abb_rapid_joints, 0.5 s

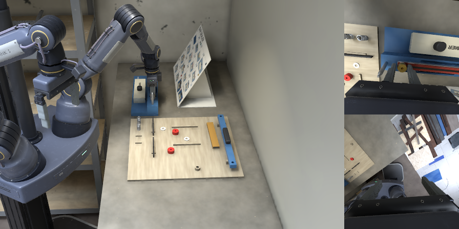R joints -19 8 3 64 -21 114 14, 381 -230 520, 0 0 -100, 0 -100 0, 110. L joints 21 32 -62 106 35 42 113, 202 570 88, 0 0 -100, -50 87 0, 31. Torso joints 594. Base. Camera 1055 -919 1138, -37 74 -56, 89 45 0
T_ROB_R: MoveAbsJ [-19.1,7.9,3.0,64.0,-20.9,114.5,14.5], vmax, fine, tool0;
T_ROB_R: g_MoveTo 110.0;
T_ROB_L: MoveAbsJ [21.1,31.9,-62.2,105.5,34.9,42.2,112.5], vmax, fine, tool0;
T_ROB_L: g_MoveTo 31.4;
Set_torso [593.9];
Set_base [0.0,0.0,0.0];

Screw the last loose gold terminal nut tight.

T_ROB_R: MoveAbsJ [-19.2,7.9,3.0,64.0,-20.9,114.5,14.5], vmax, fine, tool0;
T_ROB_L: MoveAbsJ [15.5,40.4,-74.7,105.6,49.4,48.8,161.0], vmax, fine, tool0;
T_ROB_L: g_MoveTo 11.4;
Set_base [0.1,0.1,0.0];
